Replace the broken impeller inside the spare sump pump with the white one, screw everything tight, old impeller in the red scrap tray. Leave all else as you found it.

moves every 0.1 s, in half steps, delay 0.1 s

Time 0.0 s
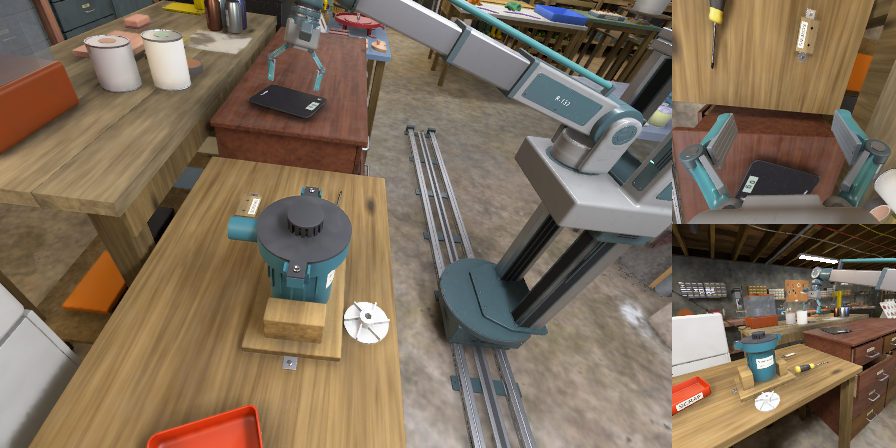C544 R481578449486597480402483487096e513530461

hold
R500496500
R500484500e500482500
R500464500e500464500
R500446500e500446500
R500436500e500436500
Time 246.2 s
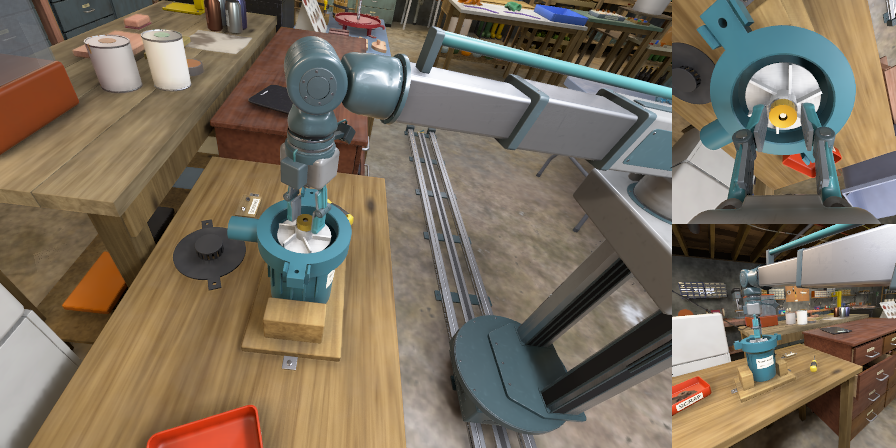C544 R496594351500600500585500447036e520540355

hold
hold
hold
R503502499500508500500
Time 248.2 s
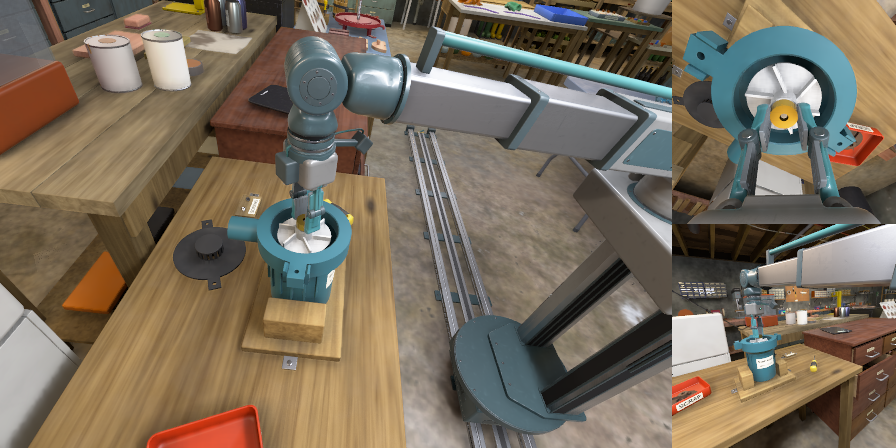C544 R496594351500600500553500415028e520540355

hold
hold
hold
R500500500500506500510
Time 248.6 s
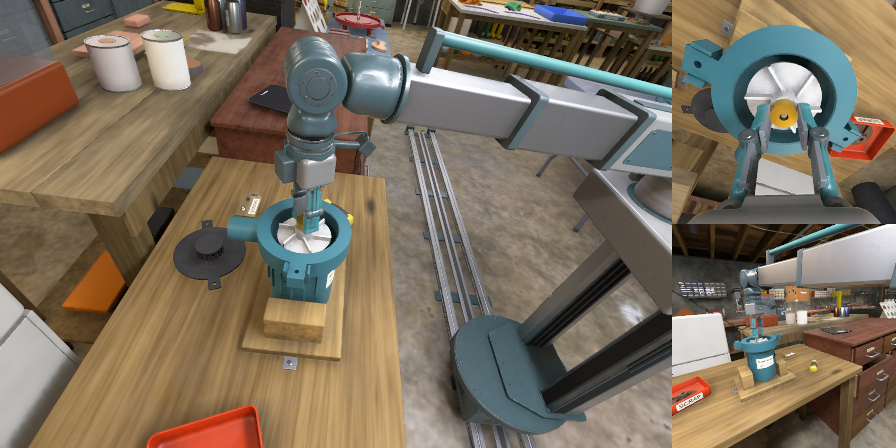C544 R496594351500600500549500413028e520540355

hold
hold
hold
hold
hold
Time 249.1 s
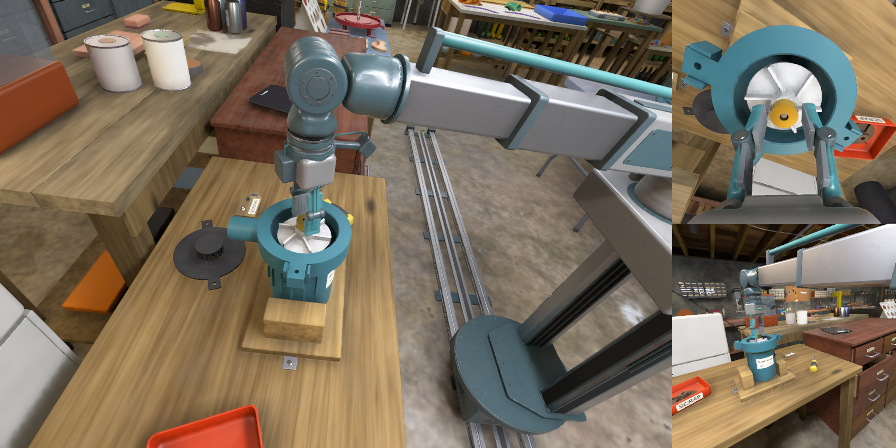C544 R496594351500600500547500412038e520540355

hold
hold
R500482500500500500538
R497462501498502499500
R485440509494516501500
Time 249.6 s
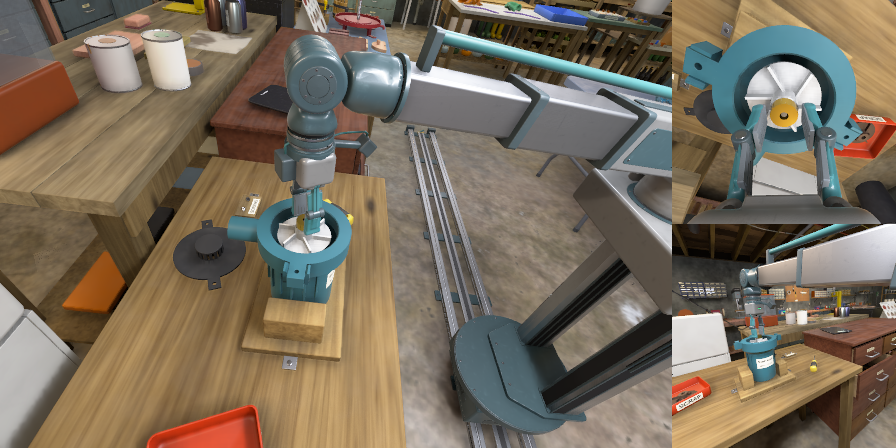C544 R496591351500600500547500411038e520538355

R468434520491532504500
R447454535485556505500
R430484543479572503500
R422510548476582501500
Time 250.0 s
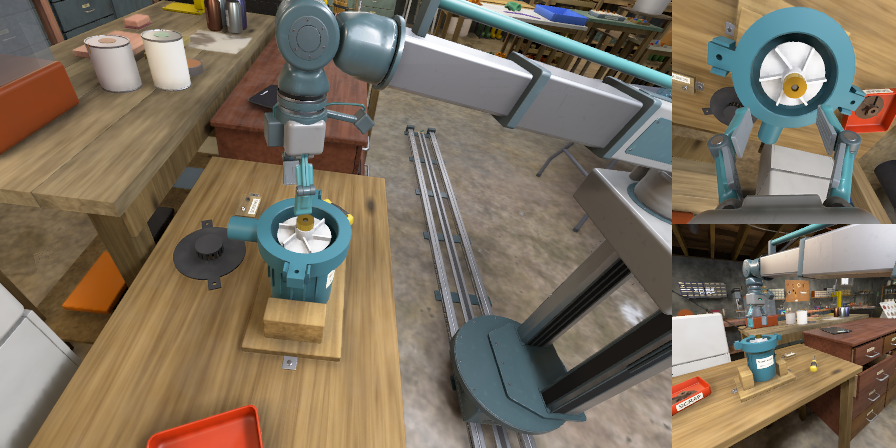C544 R488583355497600493521494402076e514530362

R419524548473584497500
R426532545473586494500
R431540541471586493500
R437546538470586491500
